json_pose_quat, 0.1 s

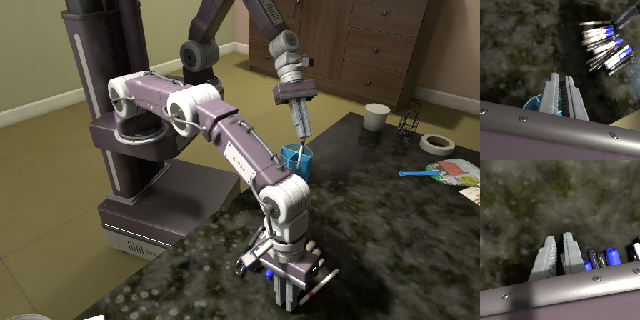R 555 -441 18, 11 -4 -99, -93 34 -11, 13. L 489 -42 184, 42 -54 -73, -78 -62 1, 8. Camera 601 -834 633, -29 77 -57, 93 36 0
{"right": {"position": [0.555, -0.441, 0.018], "rotation": [0.032, -0.574, 0.817, -0.047], "gripper": 0.013}, "left": {"position": [0.489, -0.042, 0.184], "rotation": [0.164, 0.837, -0.403, 0.331], "gripper": 0.008}}

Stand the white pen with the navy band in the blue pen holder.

{"right": {"position": [0.558, -0.434, 0.014], "rotation": [0.033, -0.574, 0.817, -0.048]}, "left": {"position": [0.488, -0.040, 0.152], "rotation": [0.163, 0.837, -0.403, 0.331], "gripper": 0.000}}
